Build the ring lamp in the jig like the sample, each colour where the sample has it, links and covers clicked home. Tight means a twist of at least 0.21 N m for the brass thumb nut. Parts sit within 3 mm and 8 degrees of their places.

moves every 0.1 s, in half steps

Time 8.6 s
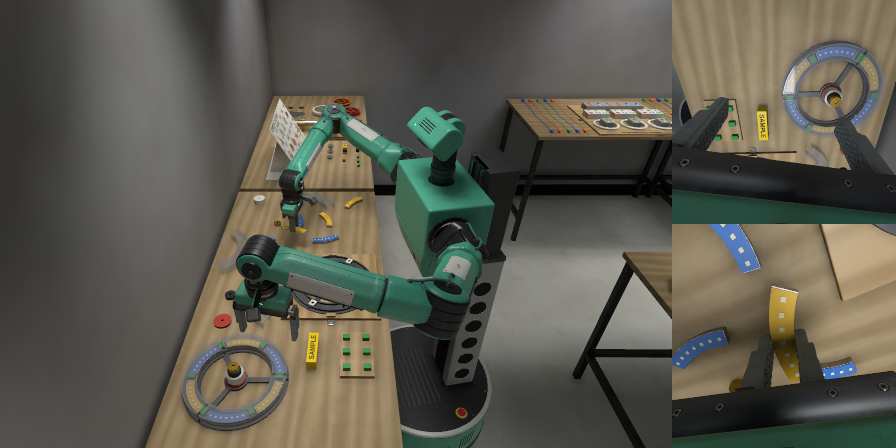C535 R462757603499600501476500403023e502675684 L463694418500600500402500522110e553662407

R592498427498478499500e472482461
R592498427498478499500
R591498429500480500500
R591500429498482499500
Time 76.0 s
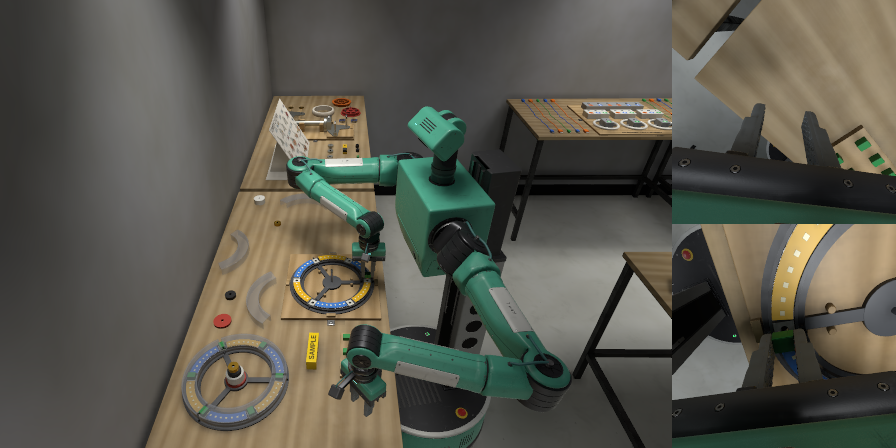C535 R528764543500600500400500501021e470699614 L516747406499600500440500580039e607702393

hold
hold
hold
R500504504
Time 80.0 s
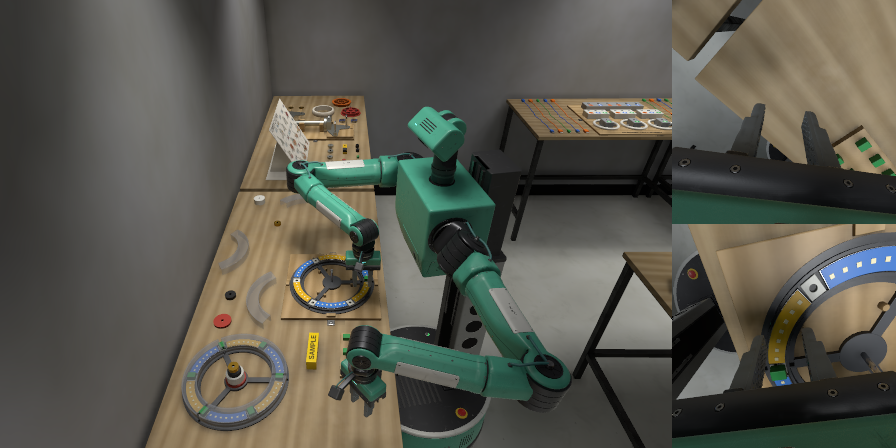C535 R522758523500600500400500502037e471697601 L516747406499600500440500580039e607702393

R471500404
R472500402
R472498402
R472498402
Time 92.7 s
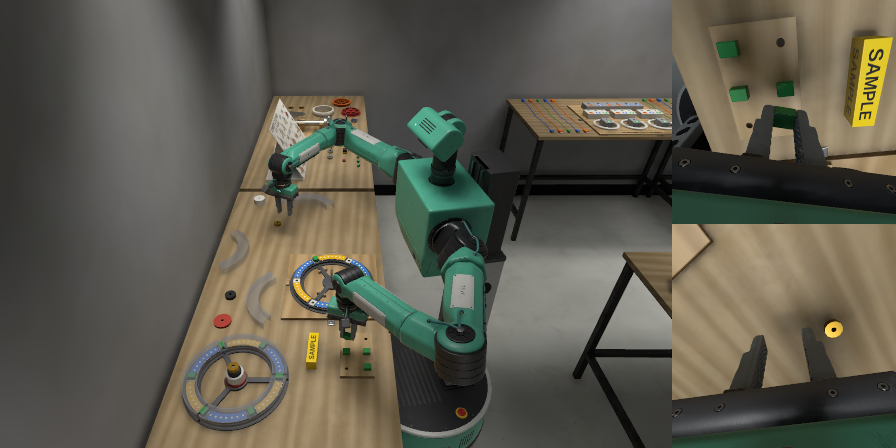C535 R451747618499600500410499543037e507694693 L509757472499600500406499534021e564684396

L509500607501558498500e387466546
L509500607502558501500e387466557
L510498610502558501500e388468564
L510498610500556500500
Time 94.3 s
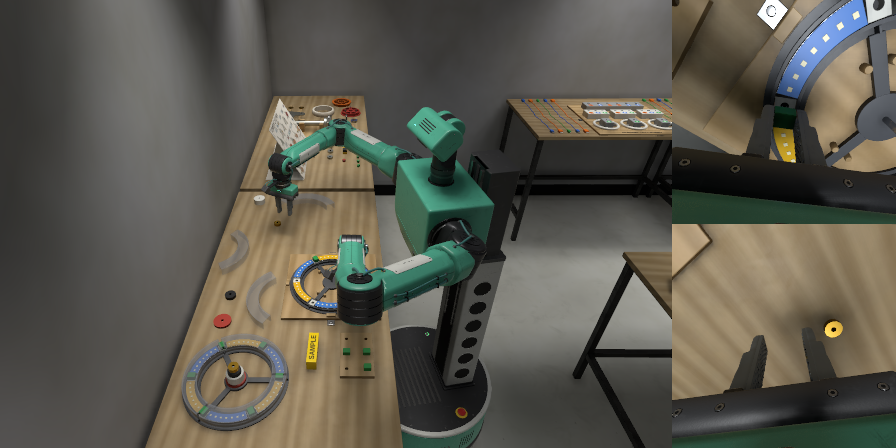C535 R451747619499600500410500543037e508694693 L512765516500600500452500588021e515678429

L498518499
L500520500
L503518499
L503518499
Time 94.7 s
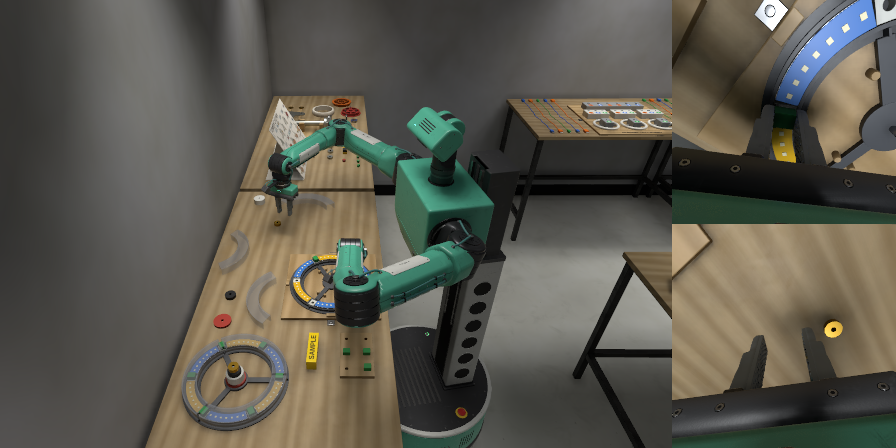C535 R451747619499600500410500543037e507694693 L512769517500600500451500587021e514681430

L503518499
L503524499
L503526499
L503524499
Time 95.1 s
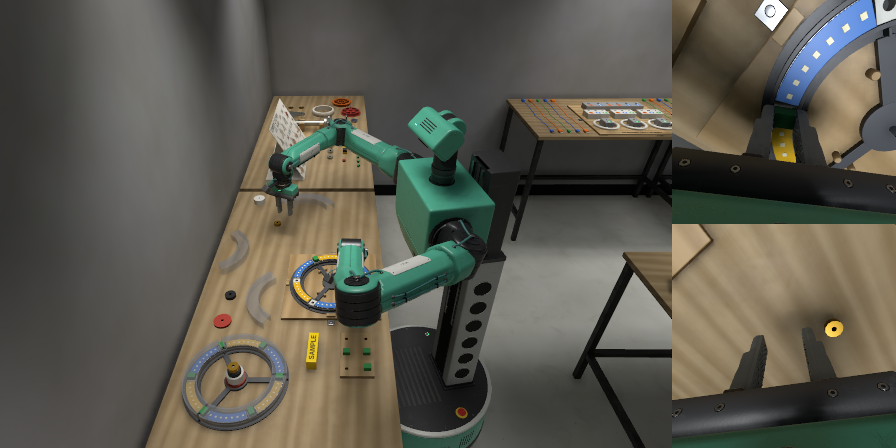C535 R451747619499600500410499543037e507694693 L512769516499600499451500587021e514681430

L503512499
L503500499
L503496499
Le500494500
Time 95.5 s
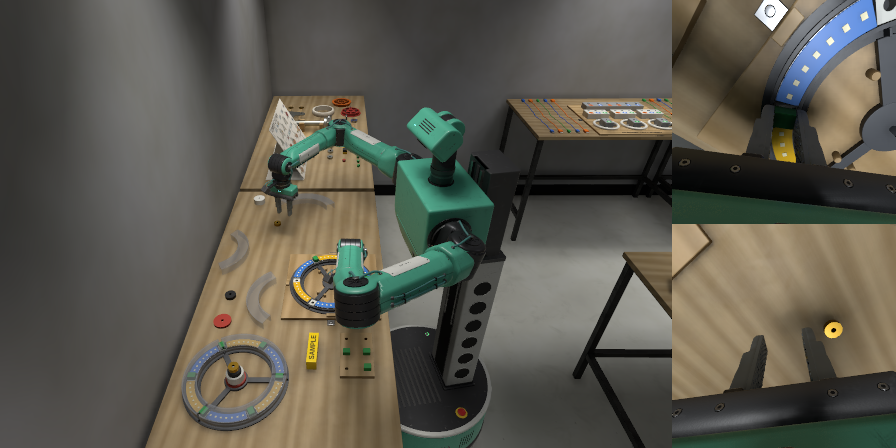C535 R450747619499600500410500543037e507695693 L512769516500600500451500587021e514681430

hold
hold
L503498499
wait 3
L503498499500500500516
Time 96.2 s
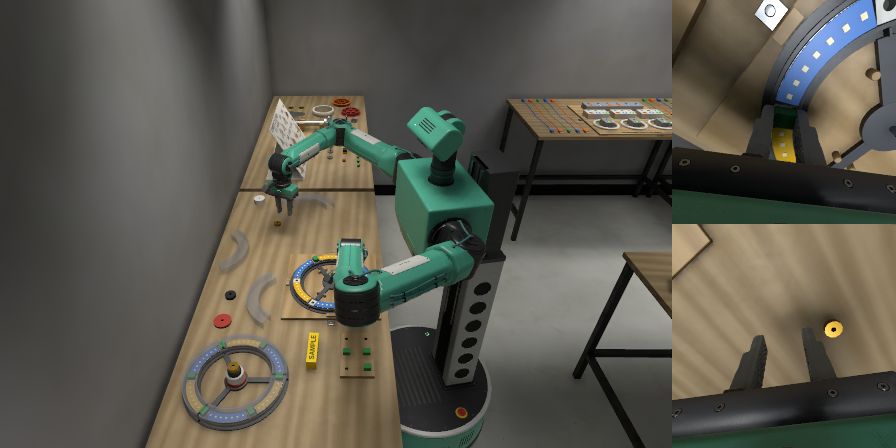C535 R451747619499600500410500543037e507694693 L512769517500600500451500587021e514680430

hold
hold
hold
hold
L502480496
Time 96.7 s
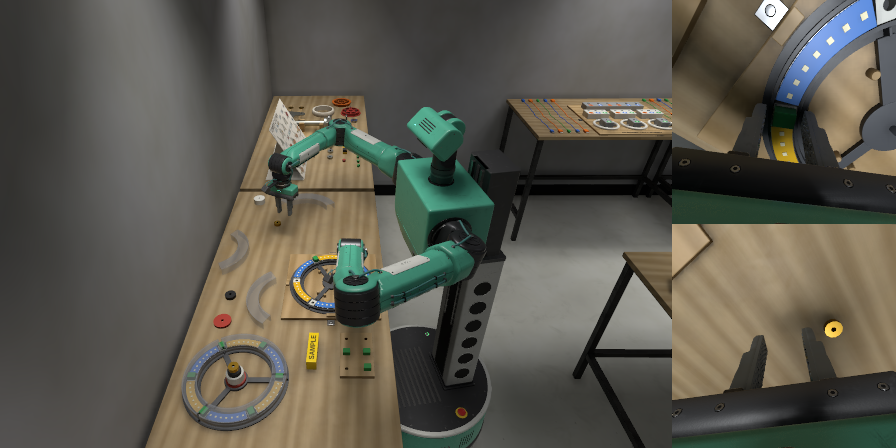C535 R451747619499600500410500543037e507694693 L512769517500600500451500587037e514680430

L502454490500498500500
L506446463500488500500
L511456432500476500500
L513474407500462500500e596498414
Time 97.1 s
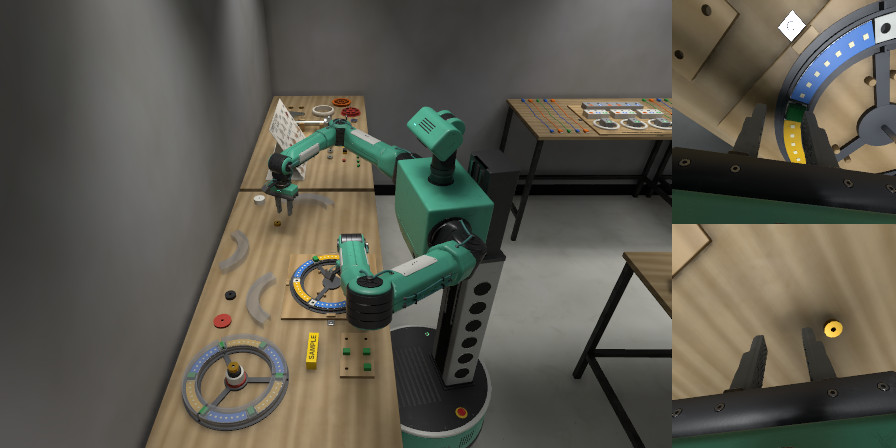C535 R451747619499600500410500543037e507694693 L512760510500600500444500583037e523676422

L513488398500452500500e607506414
L514498396500444500500e612518421
L515500399500442500500e618524428
L515500399500444500500e624526435
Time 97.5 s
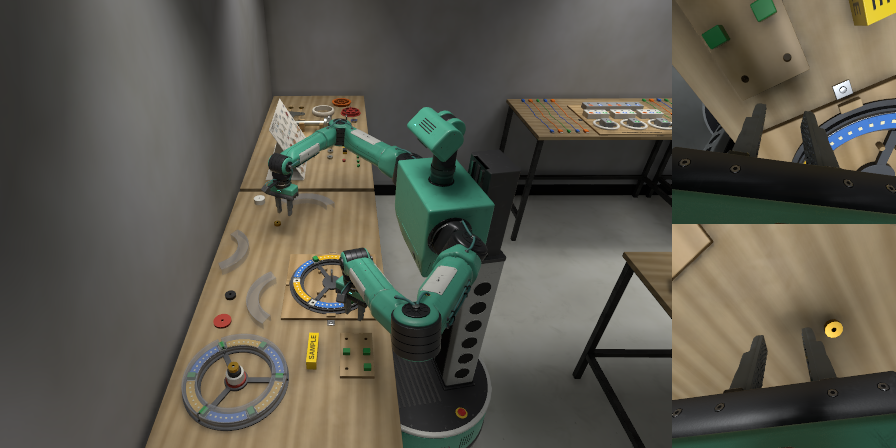C535 R451747618499600500410500543037e508694693 L514758488500600500417500556037e546679404

L517498398500444500500
L521498400498444499500
L526500402498444499500
L529500406497452501500
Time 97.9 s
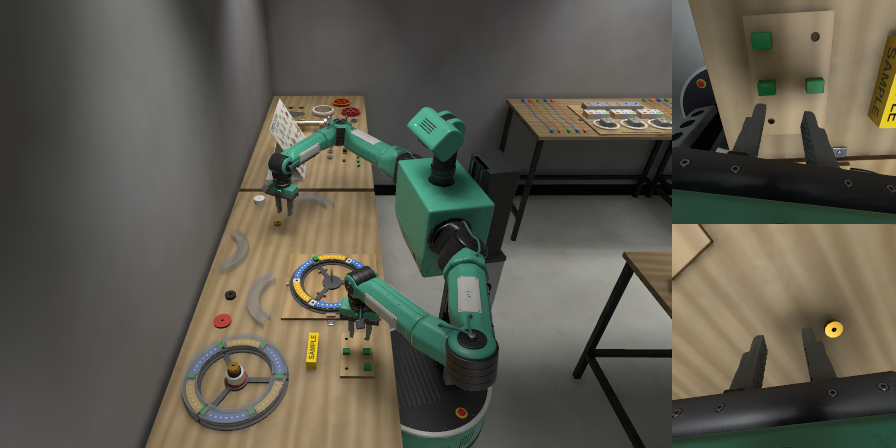C535 R451747618499600500410500543037e507694693 L518758467500600501402500519037e573687394

L531502411499466502500
L523510434500482500500
L513520462498492499500
L505518485
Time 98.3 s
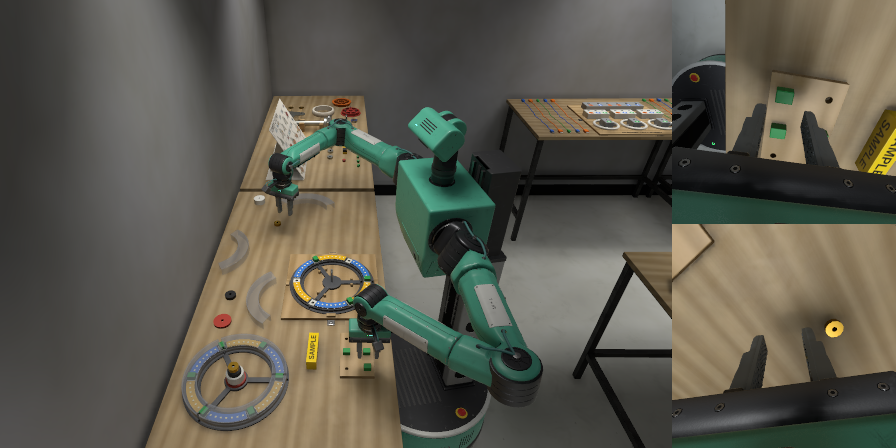C535 R451747618499600500410499543037e507694693 L523761453500600501400500502037e592696392

hold
hold
hold
hold
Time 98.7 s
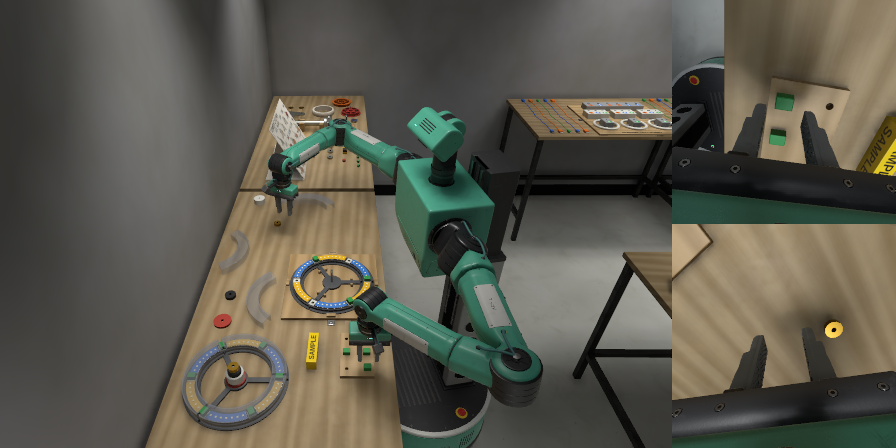C535 R451747618499600500410499543037e507694693 L523762452500600500400500502037e593696392

hold
L501498503
hold
hold
hold
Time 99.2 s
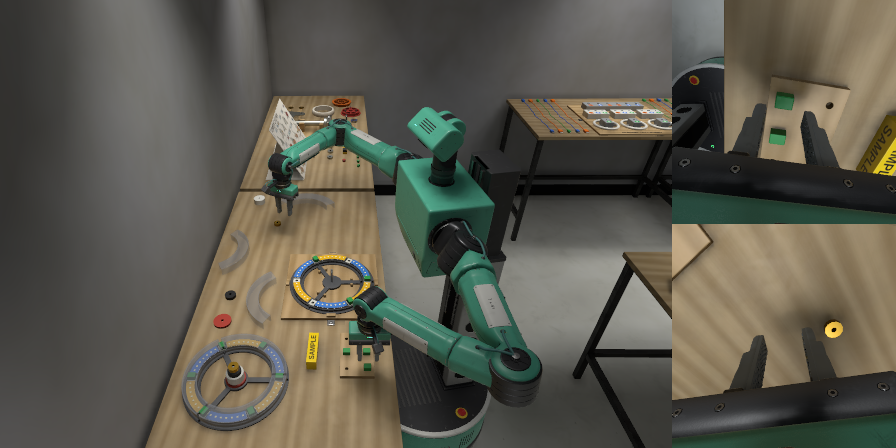C535 R451747618499600500410499543037e507694693 L523762453500600500400500502037e592696392

L502518501
L501536503
L501542503500498500500
L500536500
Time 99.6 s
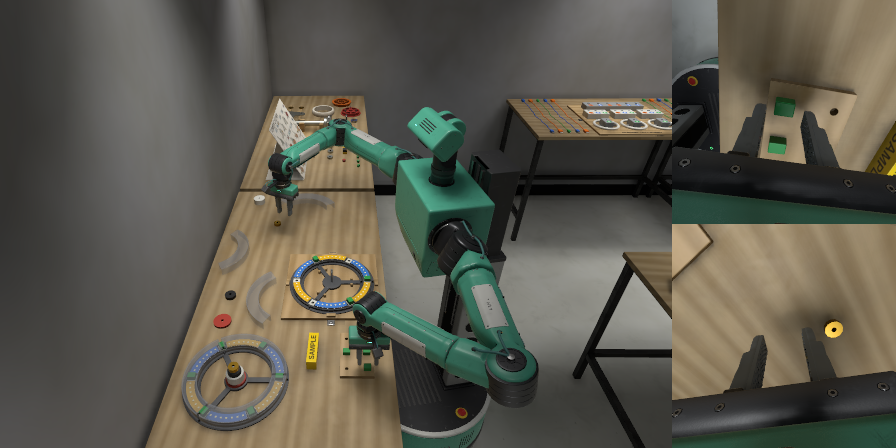C535 R451747618499600500410499543037e507694693 L523768453500600500400500502037e591697392

L500528500
L502520501
L502510501
hold
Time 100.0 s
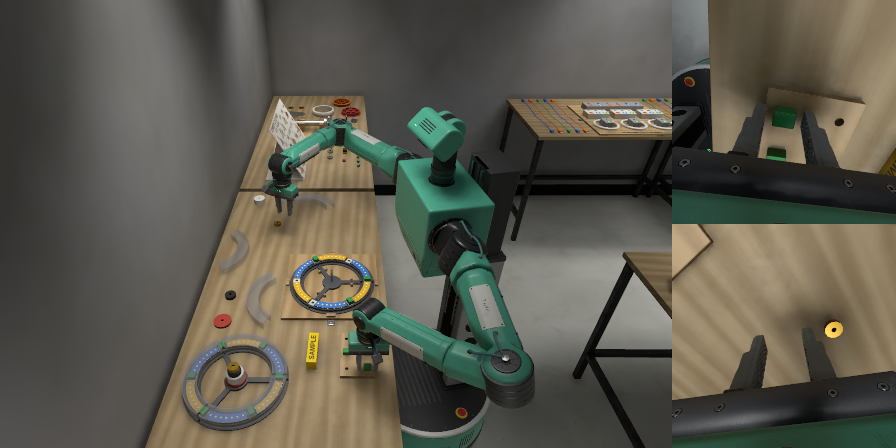C535 R451747618499600500410499543037e507694693 L523773453500600500400500501037e589697392

hold
hold
L502498501500500500463
hold
hold
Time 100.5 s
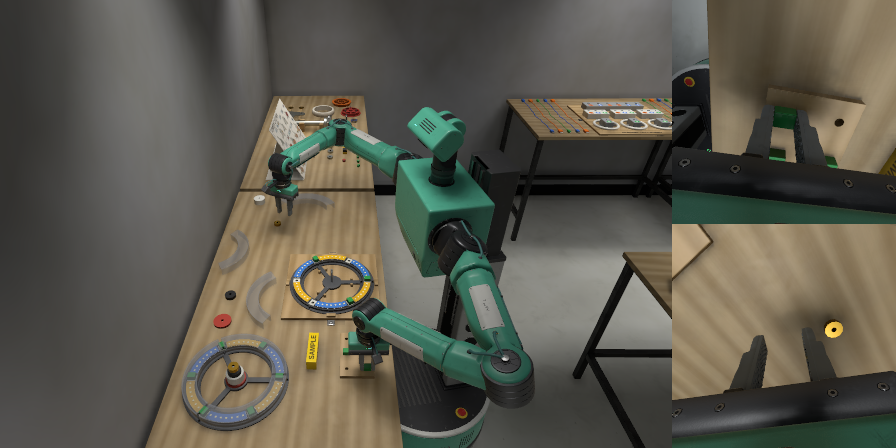C535 R451747618499600500410499543037e507694693 L523773453500600500400500501021e589697392

hold
L502484501
L502456501
L492436514499494502500
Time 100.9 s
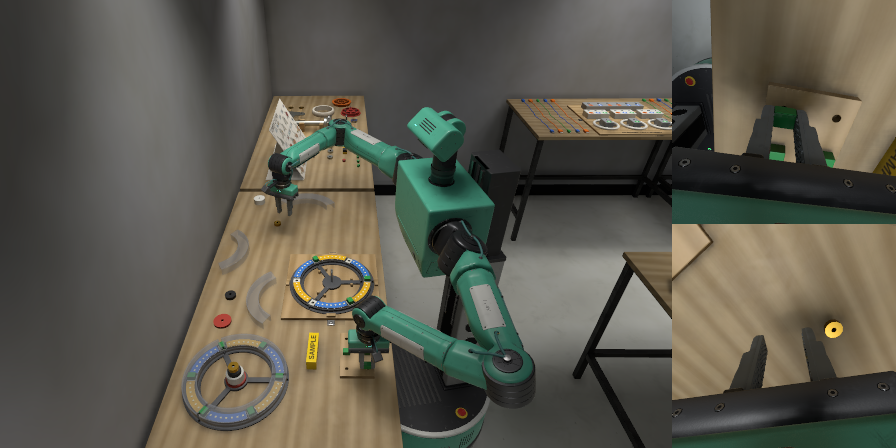C535 R451747618499600500410500543037e507694693 L523769453500600500400500501021e590697392

L476428538500484500500
L461442563500472500500
L446468581500462500500
L442490590500456500500e357450530
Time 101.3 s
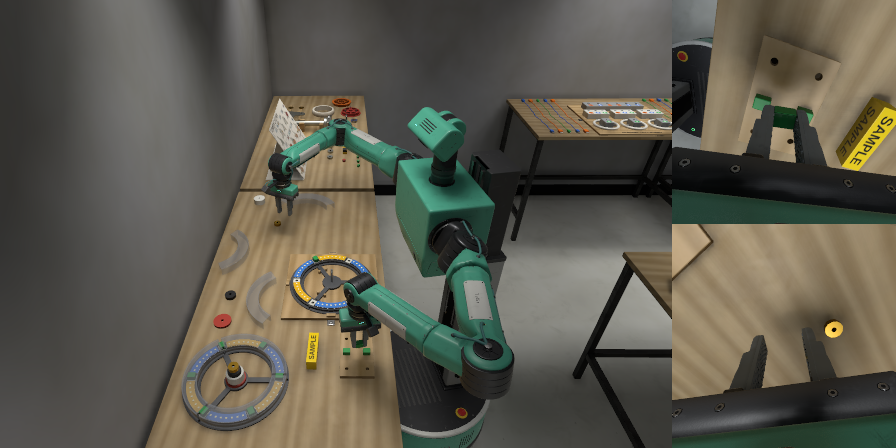C535 R451747618499600500410499543037e507694693 L515758464500600500401500483021e574689394

L441498592502452501500e358454543
L441498592502450501500e369460548
L441500592502450501500
L441500592502452501500
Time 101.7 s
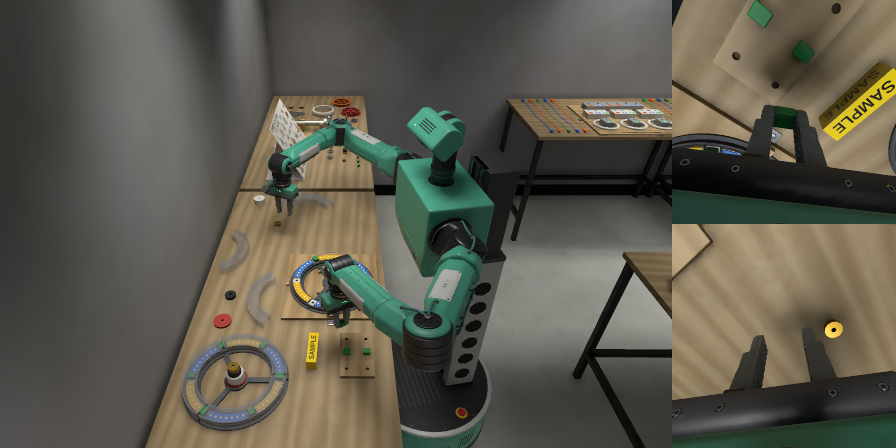C535 R451747618499600500410499543037e507694693 L502758484500600500413500450021e545681404

L439500591501452503500
L440498589502452501500e397486577
L442498590500452500500e405486580
L443502588499458502500e413492581
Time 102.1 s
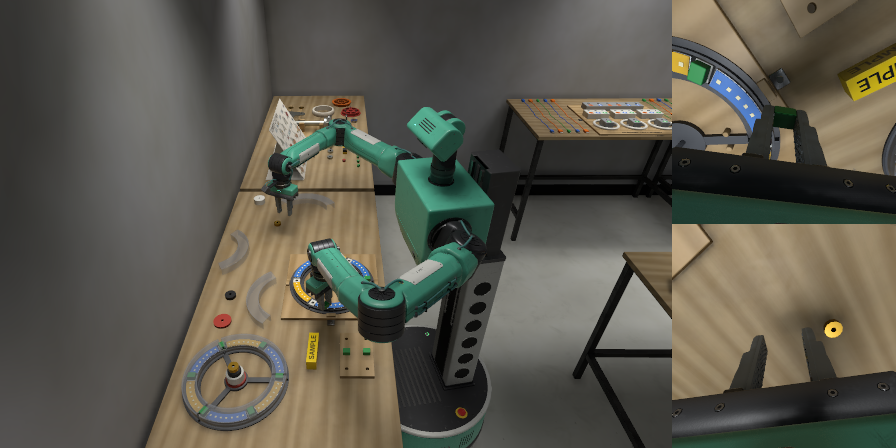C535 R451747619499600500410499543037e507694693 L490758503501600500435500424021e524678420

L444512585501468503500e423504579
L455522565502480501500e441512563
L477534536
L493530510
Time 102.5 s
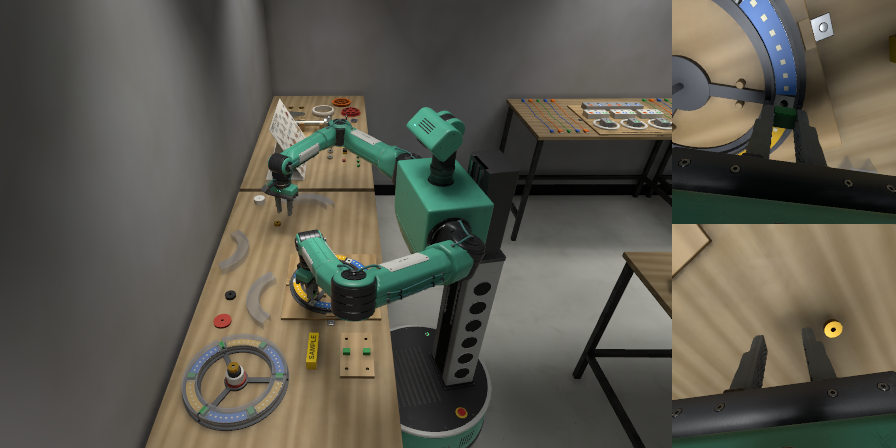C535 R450747619499600500410500543037e507695693 L481762517501600500448500414021e511679434

L503516499501500503500
L503502497
hold
hold
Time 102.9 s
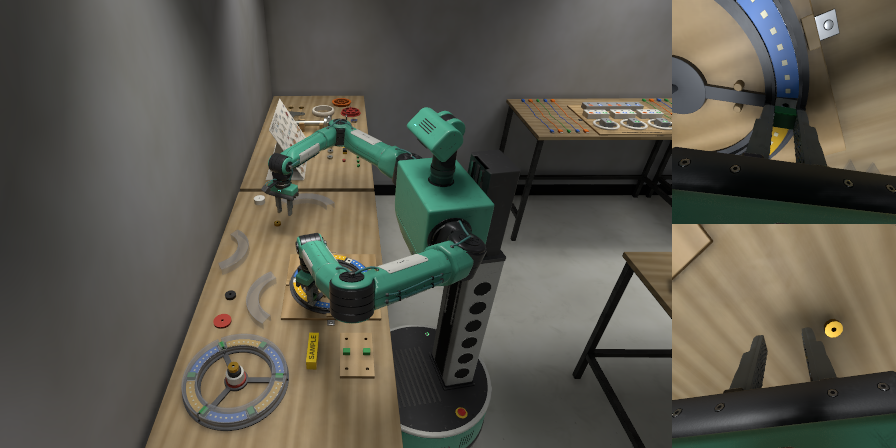C535 R451747619499600500410499543037e508695693 L481764517499600500448500414021e511681434

hold
hold
L502498495
hold
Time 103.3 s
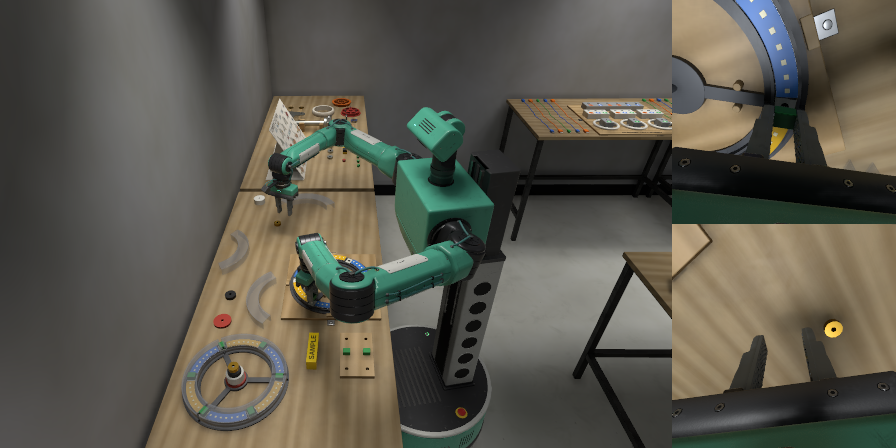C535 R451747619499600500410500543037e508695693 L481764517500600500448500414021e511681434

hold
hold
L500506500500498500500
L500514500501496498500
L500520500
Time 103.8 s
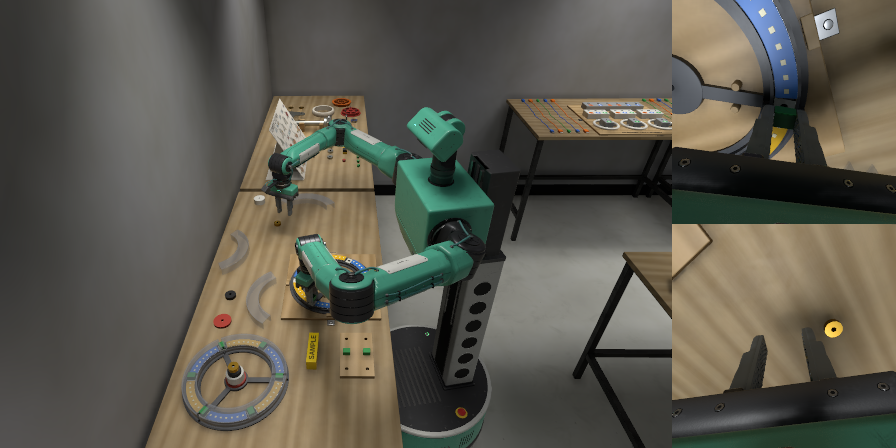C535 R451747619499600500410500543037e508695693 L480766517500600500449500414021e511682434

L503520499
L503518499
L503516499
L503520499
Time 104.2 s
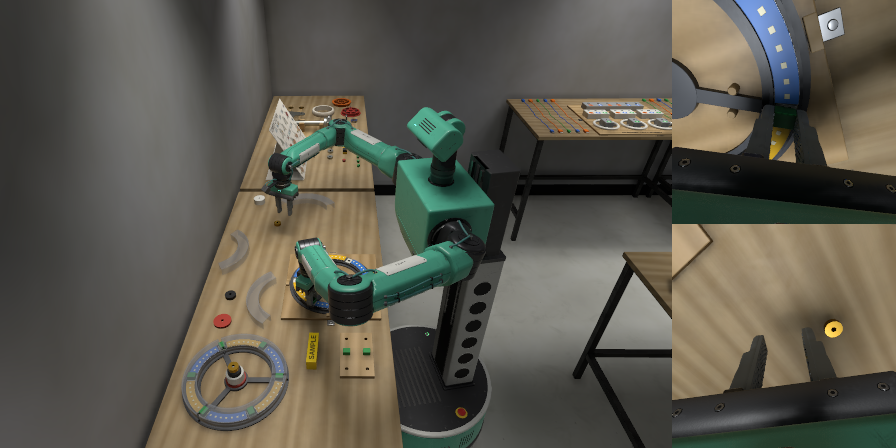C535 R451747619499600500410499543037e507694693 L480769517500600500450500414021e510683434

L503526499
L503528499
L503524499
L503512499
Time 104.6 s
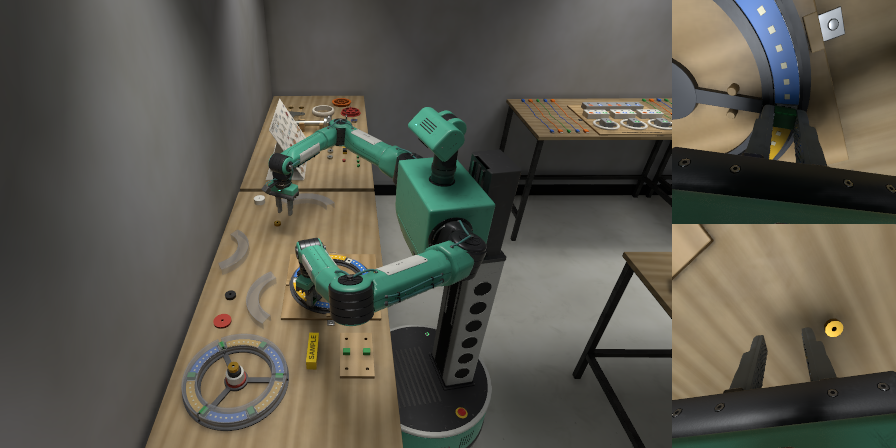C535 R451747619499600500410499543037e507695693 L480769517500600500450500414021e510684434

L503500499
L503498499
L503496499
hold
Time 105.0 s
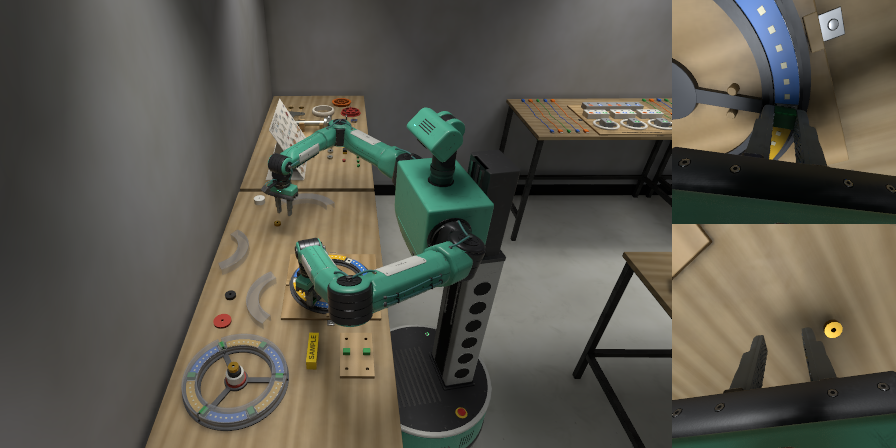C535 R451747619499600500410500543037e507695693 L480769517500600500450500414021e510684434

hold
L503496499500500500516
hold
hold
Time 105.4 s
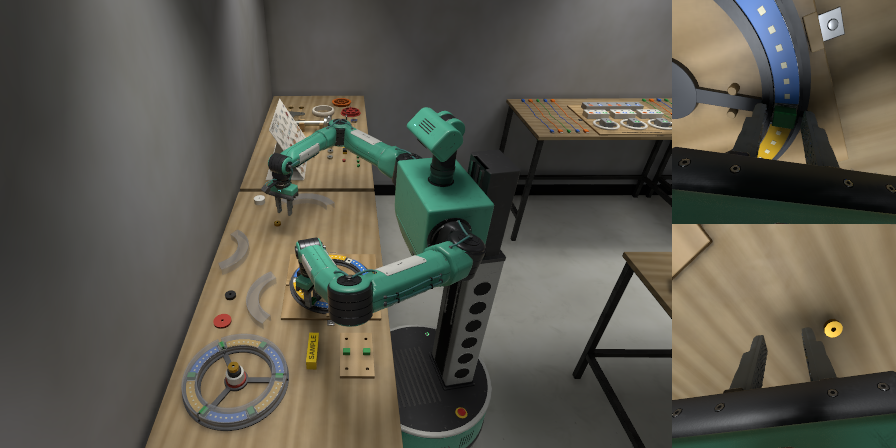C535 R451747619499600500410500543037e508694693 L480769517500600500450500414037e510683434

hold
L501496498
L504476495
L509452489500504500500e514474489
L530446467500514500500e534466467
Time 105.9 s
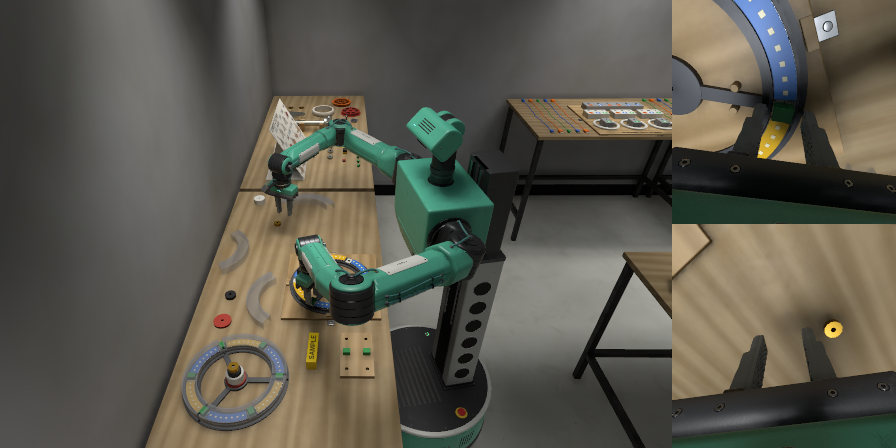C535 R451747619499600500410500543037e508694693 L481764516500600500449500414037e512681433

L551458444500528500500
L566476427500542500500
L569490419500552500500
L571500420500556500500
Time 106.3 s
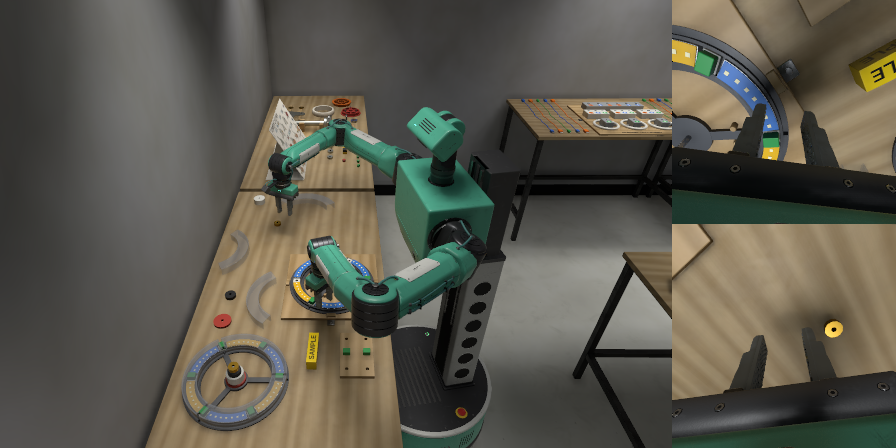C535 R451747619499600500410500543037e508694693 L492758502500600500428500431037e525678419

L571500420500558500500
L571498420500558500500e597514436
L571498420500560500500e607512438
L570498422500558500500
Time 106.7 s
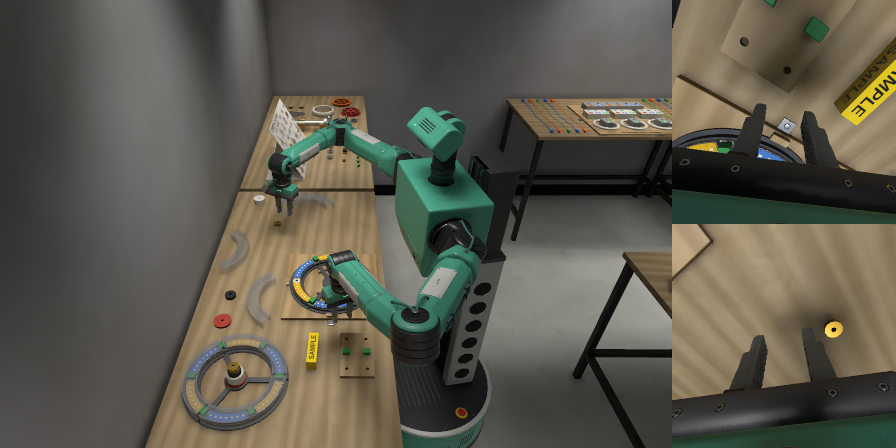C535 R451747619499600500410500543037e508694693 L506758486499600501406500467037e546681404

L570500422498556499500
L567502425498546499500
L562506431498534499500
L546514451498518499500
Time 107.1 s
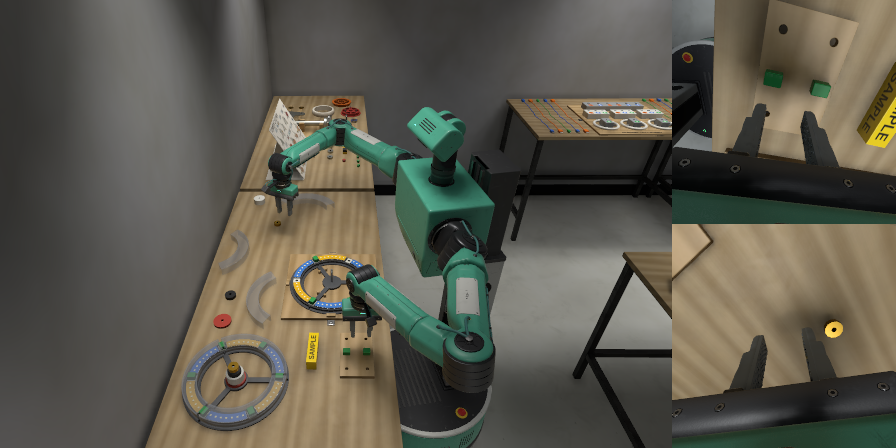C535 R451747618499600500410500543037e507694693 L520759470500600500400500499037e572689394

L526520472
L511514490
L503506497
L502500501500500500500
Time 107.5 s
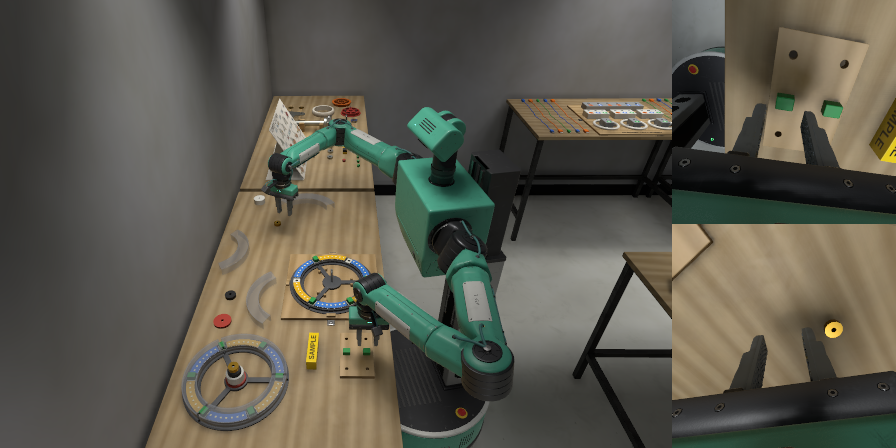C535 R451747618499600500410500543037e507694693 L523762466500600500400500502037e578692393

L502498501
hold
hold
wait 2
L501500503
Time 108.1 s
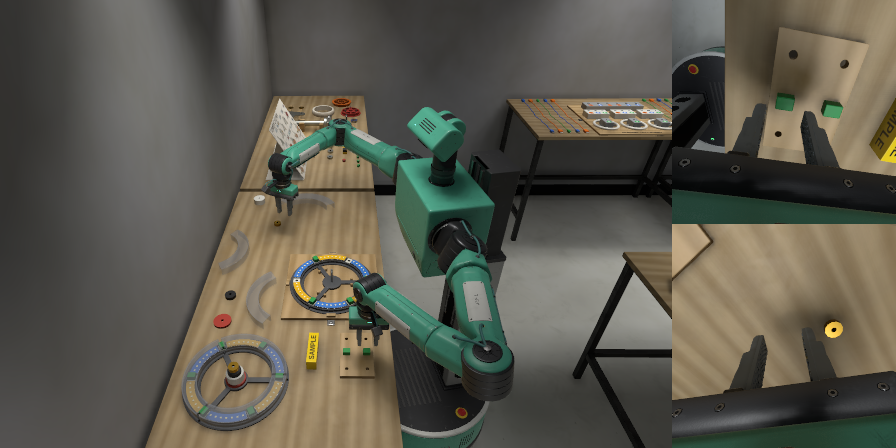C535 R451747618499600500410499543037e507694693 L523762466500600500400500502037e578692393

hold
hold
L502498501
hold
L502508501
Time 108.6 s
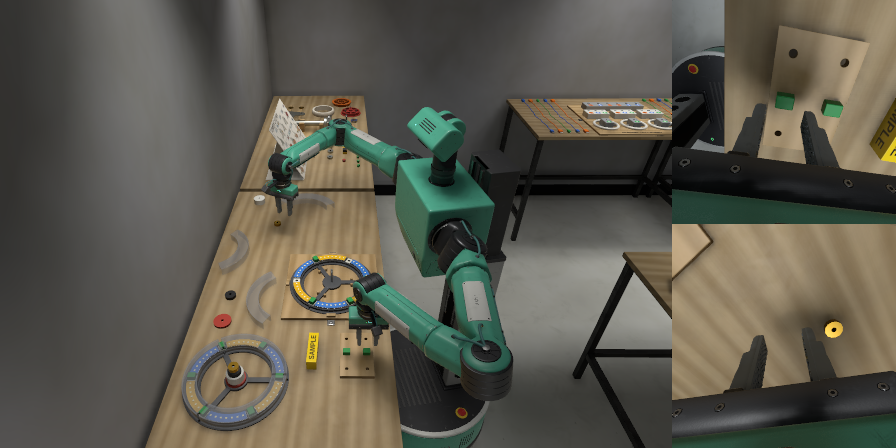C535 R451747618499600500410499543037e507694693 L523762467500600500400500502037e578692393

L500526500
L500538500500498500500
L502538501e483500503
L502532501e486500502
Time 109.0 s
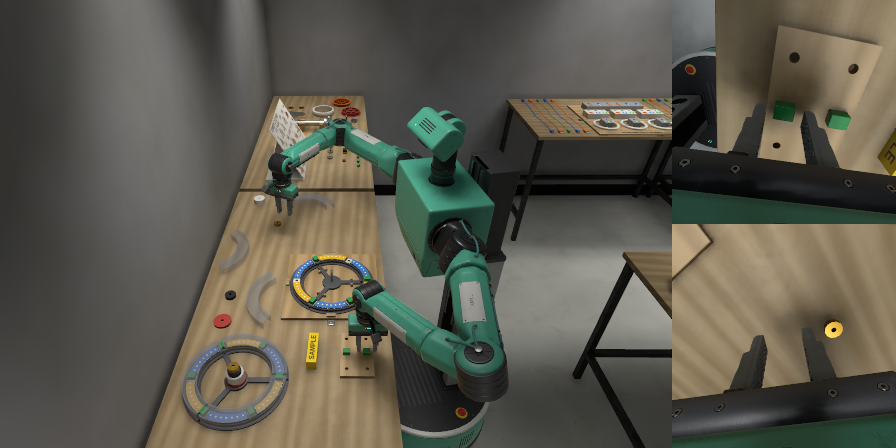C535 R451747618499600500410499543037e507694693 L523769467500600500400500501037e575693393

L500524500
L502516501
hold
L502500501
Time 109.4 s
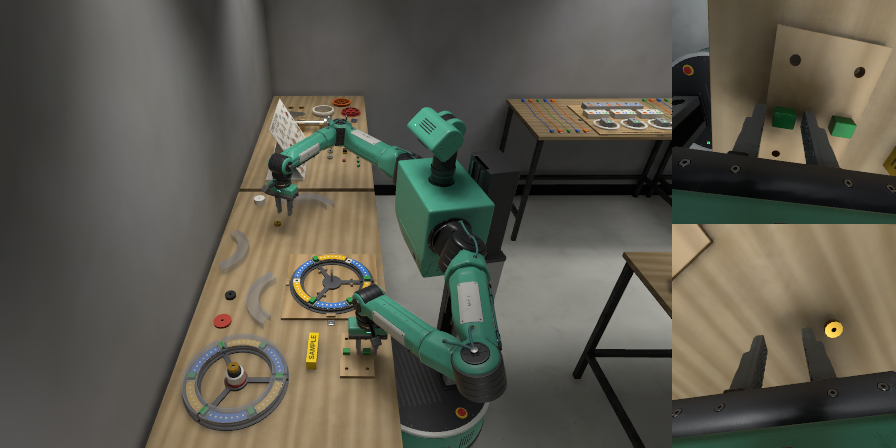C535 R451747618499600500410499543037e507694693 L523772467500600500400500501037e574694393

hold
hold
L502498501500500500463
hold
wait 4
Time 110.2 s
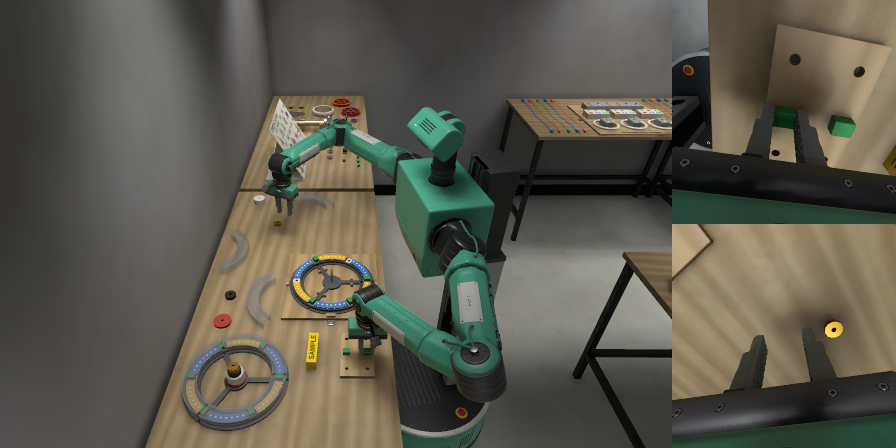C535 R451747618499600500410499543037e507694693 L523772467500600500400500501021e574694393

hold
hold
L502482501
L502454501
L495432515500496500500
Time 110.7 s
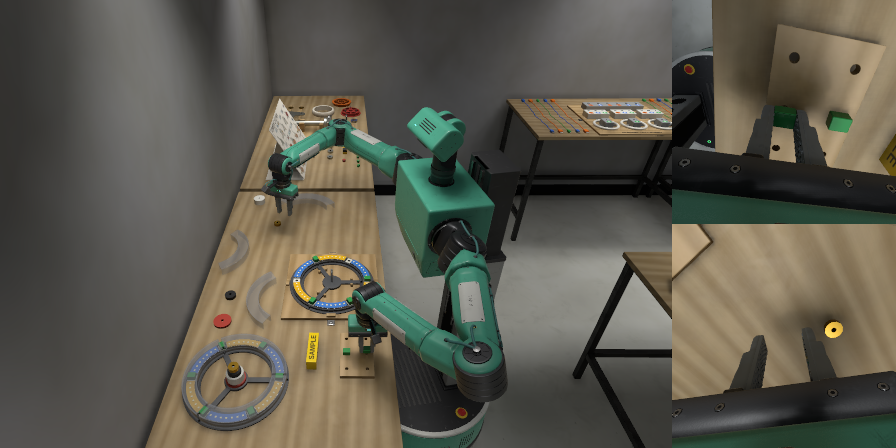C535 R451747618499600500410500543037e507694693 L523768467500600500400500501021e575693393

L484428541500490500500
L471446570500482500500e397450528
L464474594500474500500e364448544
L469492609500466500500e350454560
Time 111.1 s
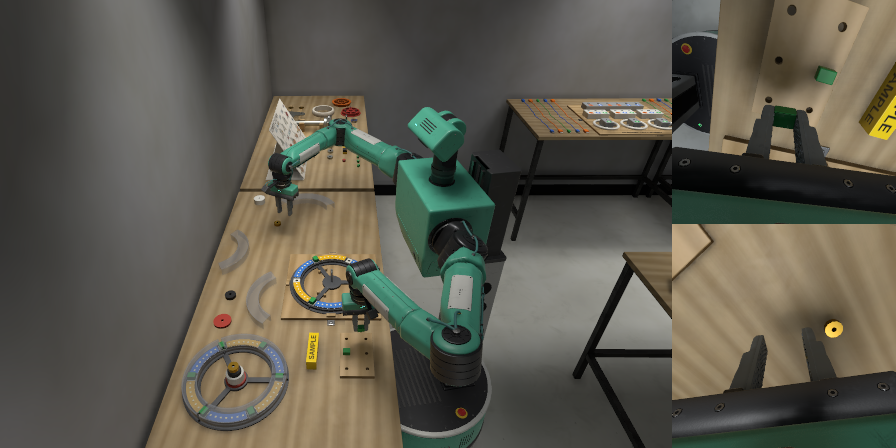C535 R451747618499600500410499543037e507694693 L517757480500600500401500489021e558684398

L479498615500462500500e352468571
L489498618502462501500e362474583
L496500617502462501500e371478591
L498500617502462501500e381482600
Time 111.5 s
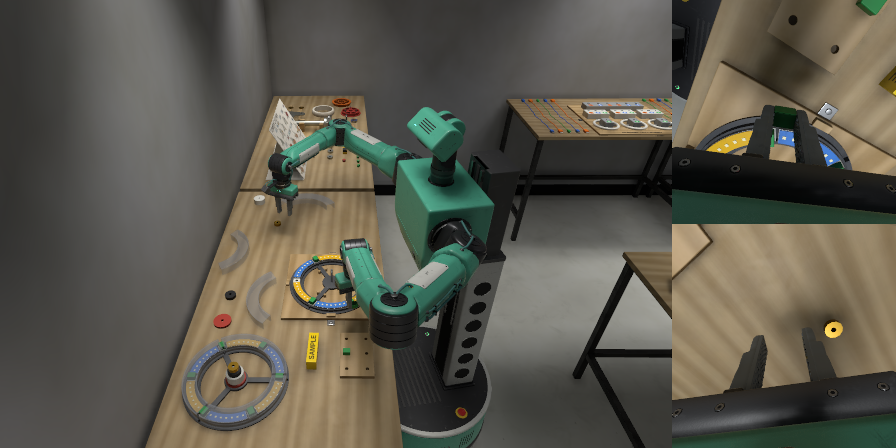C535 R451747618499600500410499543037e507694693 L514757504500600499407500463021e529677416

L498500616502462501500e392488607
L498500616502462501500e403492612
L496500617502462501500e414494617
L498500616502462501500e425496618
